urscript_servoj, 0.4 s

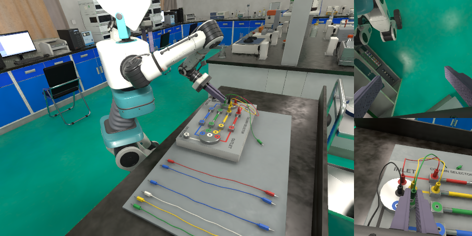R joints 113 14 -129 119 -110 100 155, 462 -232 99, 50 -65 -58, -79 -61 0, 11. L joints 158 73 -112 123 -49 115 -124, 260 320 306, 0 0 -100, 0 100 0, 128. Torso joints 305. Base. Camera -91 -968 558, 31 79 -52, 91 -41 -8
servoj([1.9700, 0.2424, -2.2538, 2.0785, -1.9245, 1.7438, 2.7039]) # right
rq_move(234) # right
servoj([2.7556, 1.2763, -1.9559, 2.1534, -0.8508, 2.0030, -2.1651]) # left
rq_move(0) # left
set_torso([0.305])
set_base([0.000, 0.000, 0.0000])

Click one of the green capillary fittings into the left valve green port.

servoj([1.9602, 0.2415, -2.2596, 2.0786, -1.9320, 1.7393, 2.7109]) # right
rq_move(255) # right
servoj([2.7552, 1.2755, -1.9560, 2.1530, -0.8508, 2.0027, -2.1651]) # left
